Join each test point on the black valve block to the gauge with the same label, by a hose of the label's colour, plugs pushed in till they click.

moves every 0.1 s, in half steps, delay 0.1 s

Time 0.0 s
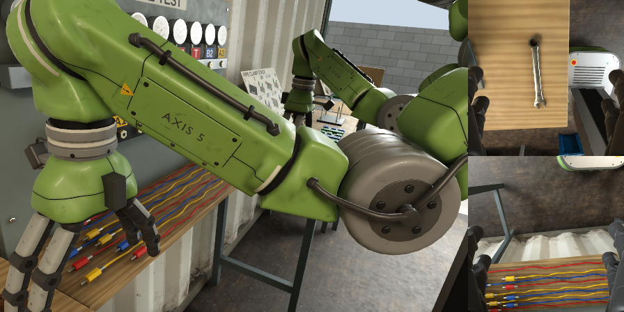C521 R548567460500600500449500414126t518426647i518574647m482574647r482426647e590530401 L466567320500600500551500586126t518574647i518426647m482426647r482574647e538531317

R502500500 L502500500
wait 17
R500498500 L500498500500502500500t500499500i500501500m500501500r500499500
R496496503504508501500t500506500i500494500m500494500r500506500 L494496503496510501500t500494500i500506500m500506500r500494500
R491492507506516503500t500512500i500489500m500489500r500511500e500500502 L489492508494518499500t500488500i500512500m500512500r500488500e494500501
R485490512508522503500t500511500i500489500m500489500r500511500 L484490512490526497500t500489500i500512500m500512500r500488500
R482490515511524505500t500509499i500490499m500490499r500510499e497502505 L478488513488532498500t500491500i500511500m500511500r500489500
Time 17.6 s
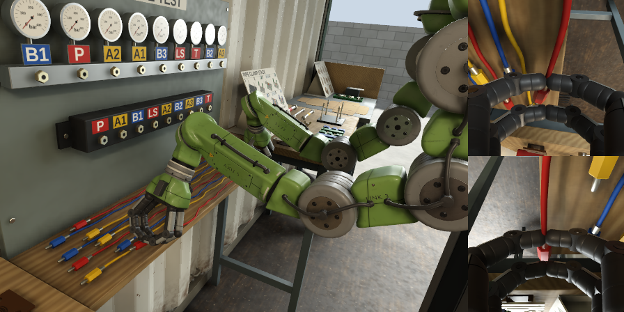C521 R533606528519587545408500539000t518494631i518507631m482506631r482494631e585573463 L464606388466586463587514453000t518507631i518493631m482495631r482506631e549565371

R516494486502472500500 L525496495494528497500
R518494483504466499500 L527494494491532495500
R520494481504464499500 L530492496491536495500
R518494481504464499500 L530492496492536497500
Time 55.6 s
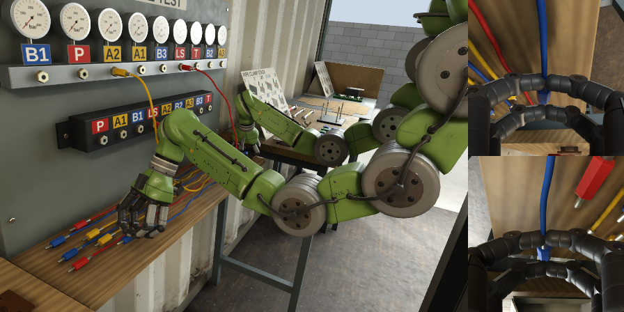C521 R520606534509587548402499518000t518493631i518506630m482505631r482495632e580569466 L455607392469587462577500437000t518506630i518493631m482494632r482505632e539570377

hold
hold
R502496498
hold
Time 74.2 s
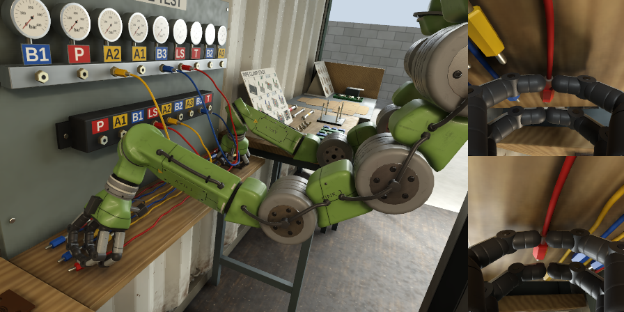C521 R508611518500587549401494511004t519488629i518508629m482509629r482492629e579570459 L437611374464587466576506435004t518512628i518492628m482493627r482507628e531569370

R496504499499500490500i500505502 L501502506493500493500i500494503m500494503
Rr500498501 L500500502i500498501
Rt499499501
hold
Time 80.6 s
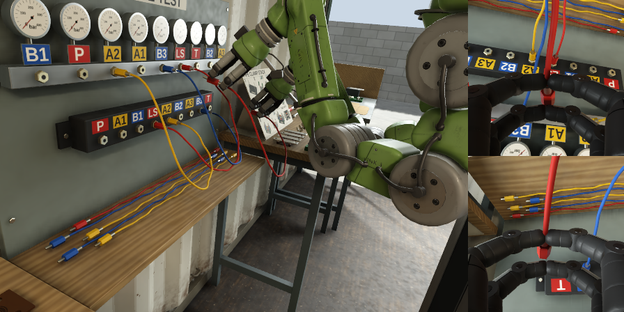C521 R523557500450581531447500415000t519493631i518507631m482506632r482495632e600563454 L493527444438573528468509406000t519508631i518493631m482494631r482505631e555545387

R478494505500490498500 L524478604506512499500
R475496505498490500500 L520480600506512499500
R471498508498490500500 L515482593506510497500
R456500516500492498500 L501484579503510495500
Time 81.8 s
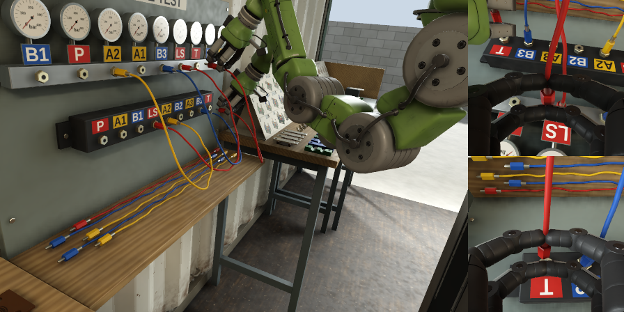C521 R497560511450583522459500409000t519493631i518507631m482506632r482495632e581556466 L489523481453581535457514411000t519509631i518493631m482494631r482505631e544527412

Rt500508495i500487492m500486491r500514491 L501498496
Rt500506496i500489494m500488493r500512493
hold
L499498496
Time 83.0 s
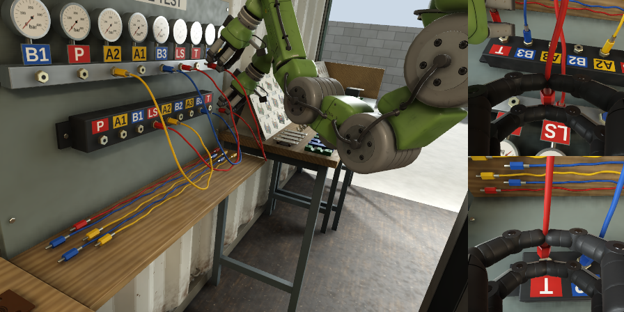C521 R497560511449583522459500409000t519493631i518507631m482506632r482495632e581556466 L489523481453581536457515411000t519509631i518493631m482494631r482505631e544528412

hold
hold
hold
R494498501502496502500
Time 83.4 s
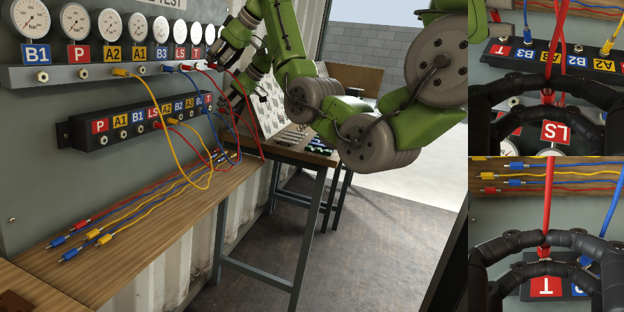C521 R497560511449583522459500409000t519493631i518507631m482506632r482495632e581556466 L489523481453581536457515411000t519509631i518493631m482494631r482505631e544528412

R486498502502492502500
R484498504
R486498504500498502500
R490498503
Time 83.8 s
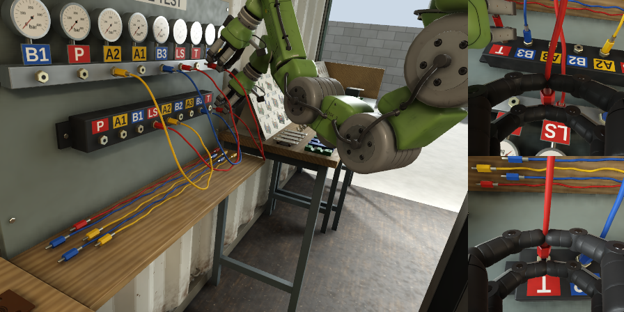C521 R494560512448583521463500407000t519493631i518507631m482506632r482495632e580556467 L489523481453581536457515411000t519509631i518493631m482494631r482505631e544528412

R492498501
R494498499
R494498499
R494496501
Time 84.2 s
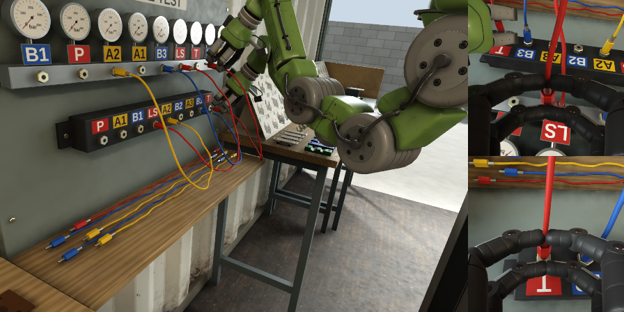C521 R492560513447582521463500407000t519493631i518507631m482506632r482495632e578555468 L489523481453581536457515411000t519509631i518493631m482494631r482505631e544528412

R494498501
R492498503
R490500503t500508495i500488493m500487492r500513492
R490500503500502500500t500509494i500486491m500485490r500515490
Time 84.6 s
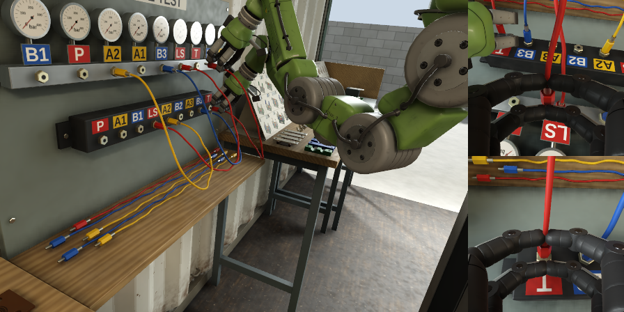C521 R491560513447582521463500407000t519493631i518507631m482506632r482495632e577555468 L489523481453581536457515411000t519509631i518493631m482494631r482505631e544528412

R488500504t500510493i500485489m500484488r500516488
R492500501500502498500t500511492i500483488m500482487r500518487
Rt500512491i500481486m500480485r500520485
Rt500513491i500479486m500478484r500522484
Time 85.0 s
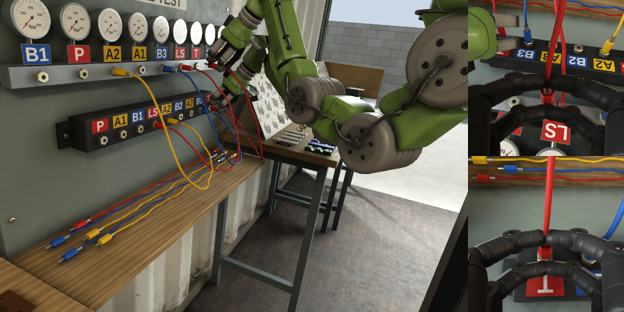C521 R490560514448583521461500408000t519493630i518507631m482506632r482495632e576554469 L489523481453581536457515411000t519509631i518493631m482494631r482505631e544528412

hold
R496498501t500515489i500476482m500476480r500524480
R494498501500504500500t500518486i500473478m500472475r500528475
R490500503500506500500t500519486i500472477
R489500506500506498500m500472476
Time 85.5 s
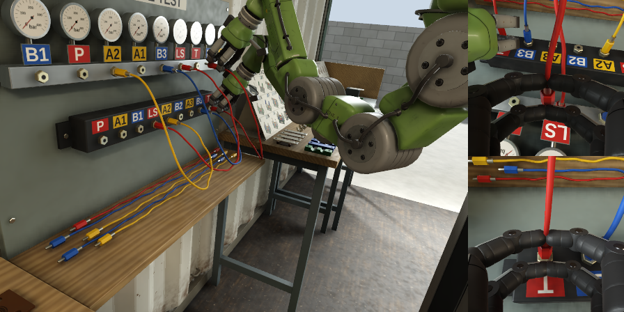C521 R490560514449583522460499408000t519493630i518507630m482505631r482495631e576554469 L489522481453581536457515411000t519509631i518493631m482494631r482505631e544528412

R485500506500506498500r500528476
R479504509
R473506512
R479504509
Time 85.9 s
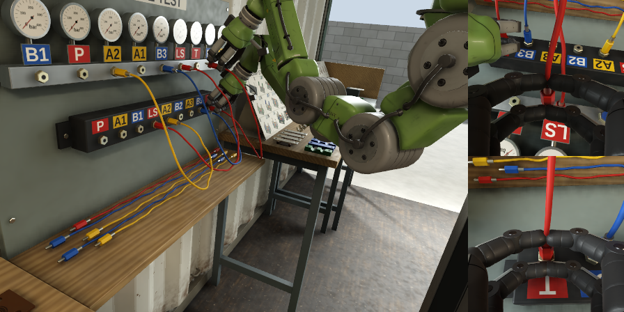C521 R488561515451584523457499410000t519494629i518507630m482505631r482496631e574553469 L490522480453581536457515411000t519509631i518493631m482494631r482505631e544528412

R483502506i500472479
hold
hold
hold
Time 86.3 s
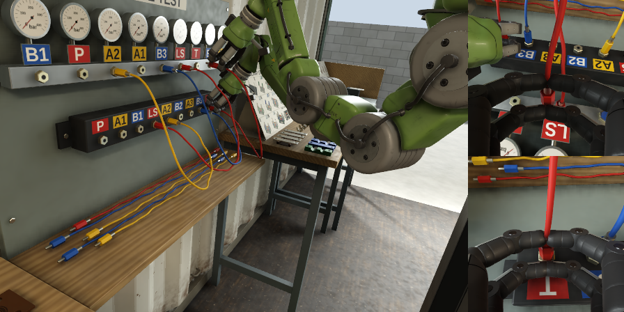C521 R488561515451584523457499410000t519494629i518507629m482505631r482496631e573552470 L490522480453581536457515411000t519509631i518493631m482494631r482505631e544528412

hold
hold
R496498501t500516489i500474481m500474478r500525478
R507494495t500504496i500488492m500489490r500511490
R505496495t500489501i500508499m500509498r500490498
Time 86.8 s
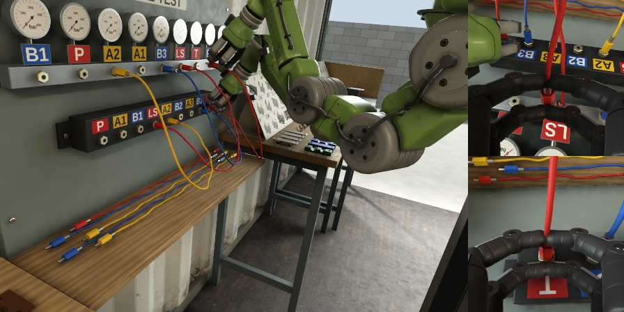C521 R489560515450584523457499410000t519494629i518507630m482505631r482496631e573552470 L490522480453581536457515411000t519509631i518493631m482494631r482505631e544528412

R505494495t499483502i500517501m500519500r500481500
R511484492t499482503i500520502
R519474489t500490502i500513502
R528474486502500502500t500498500i500504501
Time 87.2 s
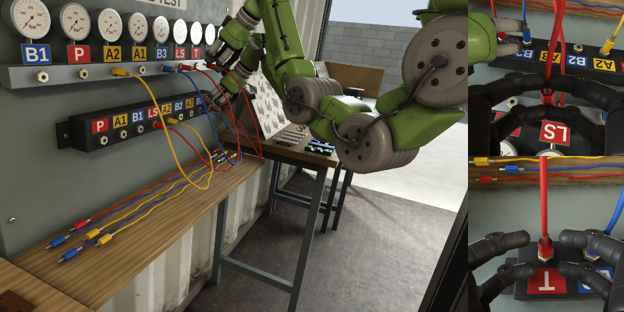C521 R489559514450584523457500410030t518476631i518523630m482521630r482479630e574553469 L488523481453581536457515411000t519509631i518493631m482494631r482505631e544528412

R538478483
R555482474503500504500i500499500r500499500
R570478468
R584476464501500504500
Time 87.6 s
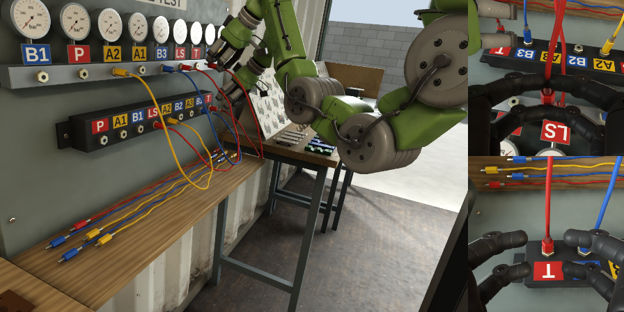C521 R499554510448582525457500410032t518476631i518524631m482524631r482476631e579554467 L489523481453581536457515411000t519509631i518493631m482494631r482505631e544528412

R592476463503500506500
R599488468503504504500
R600504480500508500500
R595528501498512498500e567524471
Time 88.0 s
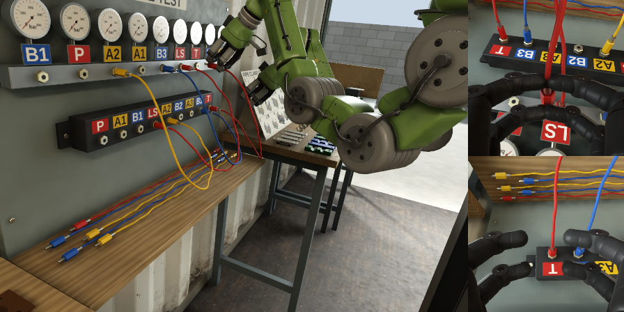C521 R519551504446580527455500411032t518476631i518524631m482524631r482476631e593559460 L489523481453581536457515411000t519509631i518493631m482494631r482505631e544528412

R583548519497516496500e559528474 Le502498498
R571564533495520495500e549528477
R562570542495522493500
R557574545495522491500
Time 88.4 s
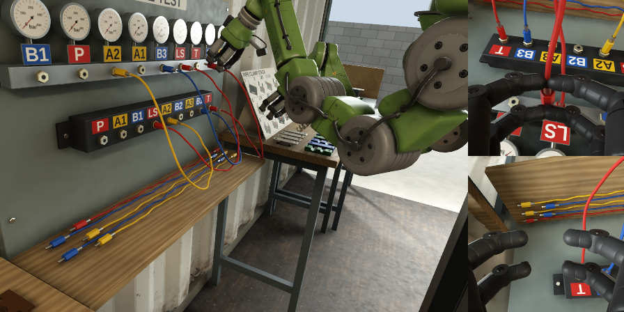C521 R536561509451581531445499417032t518476631i518524631m482524631r482476631e606565455 L489523481453581536457515411000t519509631i518493631m482494631r482505631e544528412

R555574545495522493500
R553574545495522493500
R551572546497522492500
R544562538497520492500
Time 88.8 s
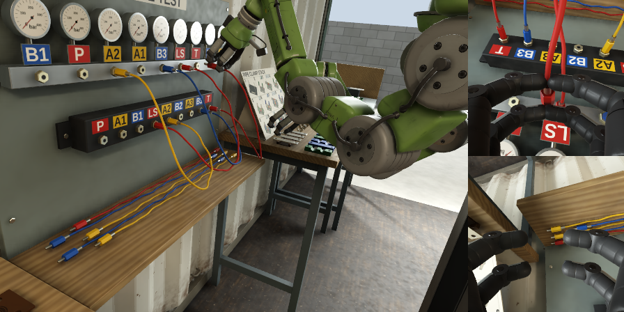C521 R547577520461585535433499426032t518476631i518524631m482524631r482476631e611570452 L489523481453581536457515411000t519509631i518493631m482494631r482505631e544528412

R536548529497516494500 L502500500
R520526515 L504502512501502496500
L506504529501504492500
R502498498 L506506548500506488500
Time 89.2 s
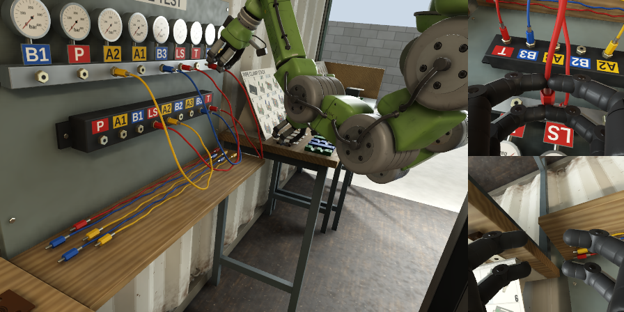C521 R553586526466587536426500433032t518476631i518524631m482524631r482476631e613573451 L489523483455582536457516411000t519509631i518493631m482494631r482505631e544527412

R502498498 L506508562500508486500t500493496i500512493r500487492
L502508558500508488500t500492495i500514492m500514491r500486491
L497506549501506492500t500490494i500515490m500516489r500484489
L486502532501504496500t500489493i500517488m500518487r500482487
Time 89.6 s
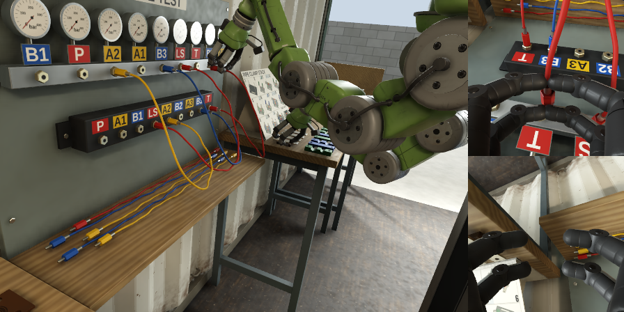C521 R553586526467587537426500433032t518476631i518524631m482524631r482476631e614573451 L490525495464586537454519413000t519509631i518493631m482494631r482505631e541521419

L480498517t500488491i500519486m500520485r500480485
L484498504t500487491i500521485m500522484r500478484
Lt500488492i500519487m500520486r500480486
L499498496502500500500t500492495i500513492m500514491r500486491
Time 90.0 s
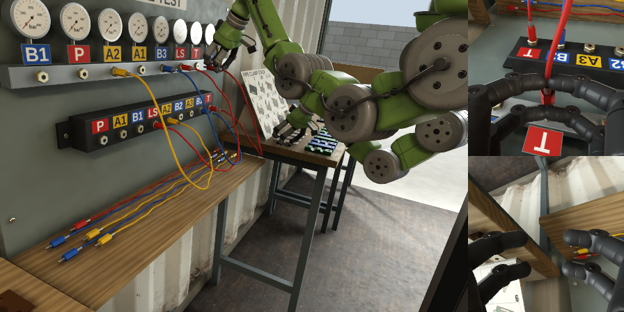C521 R553586526467587537426500433032t518476631i518524631m482524631r482476631e614573451 L487526499466586538453520414000t519508631i518493631m482494631r482505631e539517421

Lt500494496i500511493m500512493r500488493
hold
hold
Lt500493496
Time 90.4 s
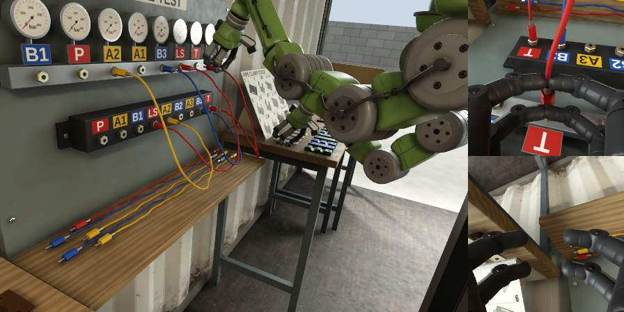C521 R553586526467587537426500433032t518476631i518524631m482524631r482476631e614573451 L487526499466586539453520414000t519509631i518493631m482494632r482505632e539518421

hold
R501496496 L503496495
hold
hold
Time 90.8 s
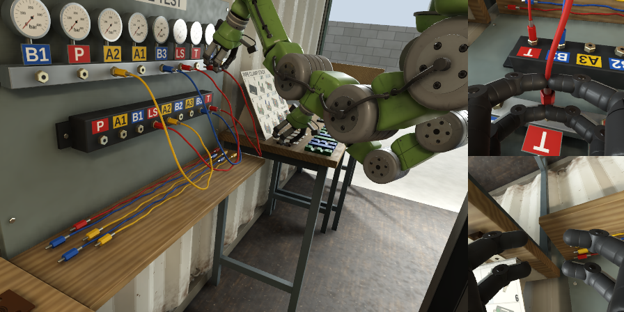C521 R553586525467587537426500433032t518476631i518524631m482524631r482476631e614573451 L487526499466586539453520414000t519509631i518493631m482494632r482505632e539518421

hold
hold
L494500499500502498500
L488500502
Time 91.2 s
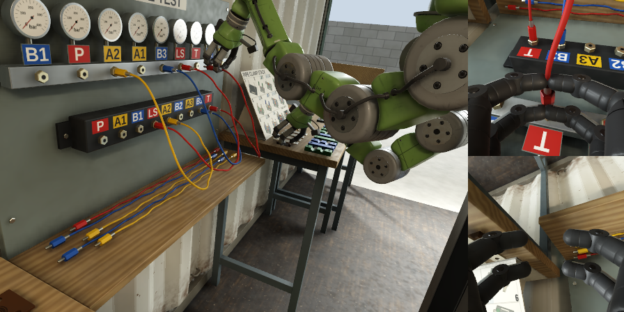C521 R553586525467587537426500433032t518476631i518524631m482524631r482476631e614573450 L487526499466586539453520414000t519509631i518493631m482494632r482505632e539518421

L486498502500500498500
L488498504
L490496503
L494498501
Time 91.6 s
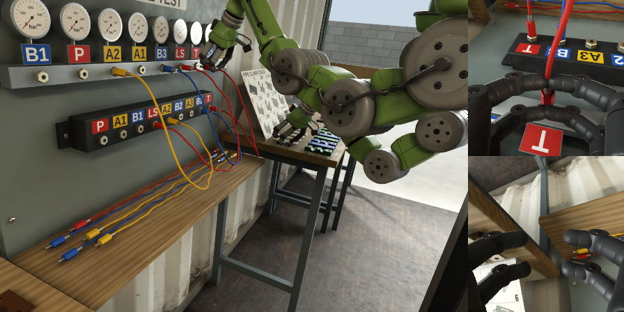C521 R553586525467587537426500433032t518476631i518524631m482524631r482476631e614573450 L484526501468587538453521414000t519509631i518493631m482494632r482505632e537515421

L494498499
L494498499
L494498501
L494498501
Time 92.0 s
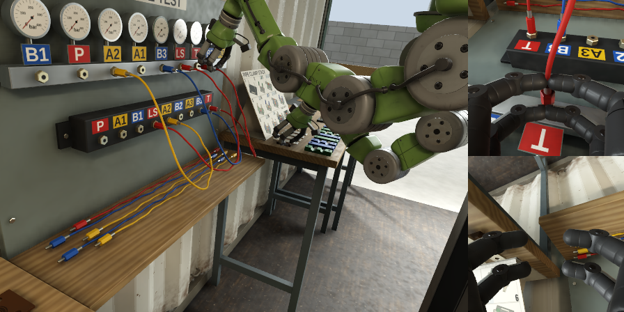C521 R553586525467587537426500433032t518476631i518524631m482524631r482476631e614573450 L482526501468587538453521414000t519509631i518493631m482494632r482505632e536514422

L492498501
L490500499500500502500m500513492r500487492
L486500500500498502500t500491494i500514491m500515490r500485490
L484500500t500490494i500515490m500517489r500484489
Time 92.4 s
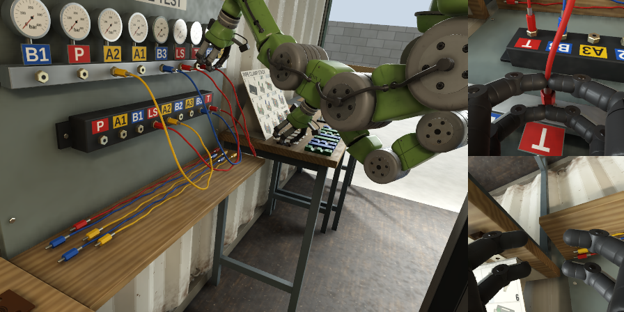C521 R554586525466587537426500433032t518476631i518524631m482524631r482476631e614573450 L481526502467586538453520414000t519509631i518493631m482494632r482505632e535513422

L486500500502498502500t500489493i500517488m500518487r500482487
Lt500488491i500519486m500520485r500480485
Lt500486491i500521485m500522484r500478484
hold
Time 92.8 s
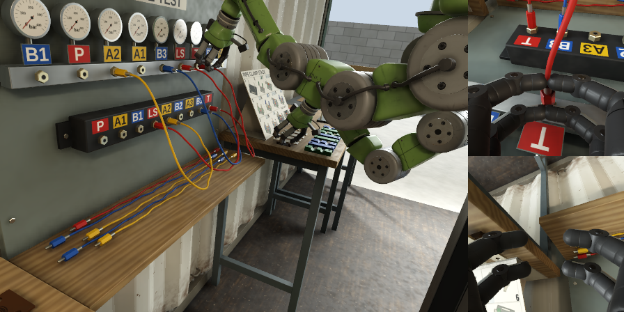C521 R554586525466587537426500433032t518476631i518524631m482524631r482476631e614573451 L481526502467586539454521414000t519508630i518493631m482494632r482505632e535513422

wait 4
L488500498501496504500t500484489i500524482m500524480r500476480
L486502498503494506500t500482486i500527477m500528475r500472475
L480502499503494508500t500481485i500528476m500529474r500471474
L474502500503494506500m500528476
